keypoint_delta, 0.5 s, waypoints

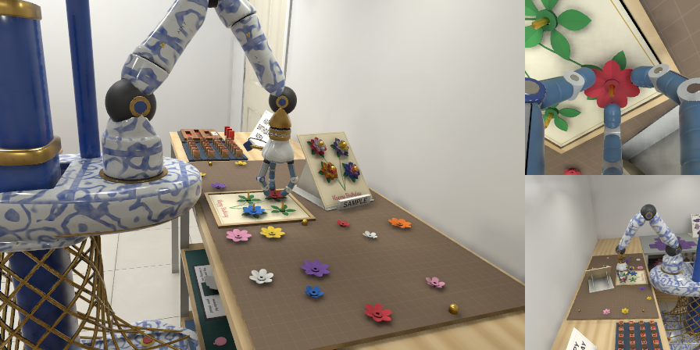R 60 363 956, 0 100 0, 76 0 64, 38, tips 0 -26 146, 24 14 146, -23 13 146. Base. Camera 402, 2 32 95, 100 -7 0

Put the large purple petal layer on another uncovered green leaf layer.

R500500500484500487516500513t500489501i508505501m491505501 B500500500
